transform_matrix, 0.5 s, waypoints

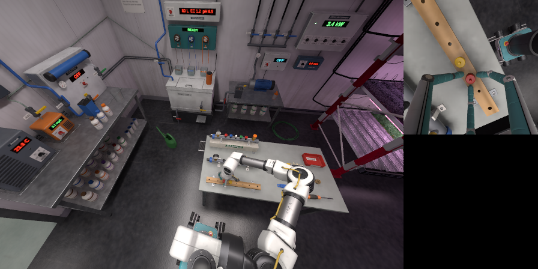R 441 -47 30, 0 0 -100, -63 78 0, 36, tips 0 -26 199, 20 11 200, -21 12 200. Base. Camera 51 16 1115, 58 18 -80, 30 -96 0
matrix: -0.780 -0.626 -0.001 0.441 -0.626 0.780 -0.001 -0.047 0.002 0.000 -1.000 0.030; gripper: 0.036; thumb: 0.000 -0.026 0.199; index: 0.020 0.011 0.200; middle: -0.021 0.012 0.200
base: 0.000 0.000 0.000

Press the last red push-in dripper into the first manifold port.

matrix: -0.780 -0.626 0.000 0.441 -0.626 0.780 -0.001 -0.047 0.001 -0.001 -1.000 0.026; gripper: 0.008; thumb: 0.000 -0.017 0.200; index: 0.013 0.008 0.200; middle: -0.014 0.008 0.200
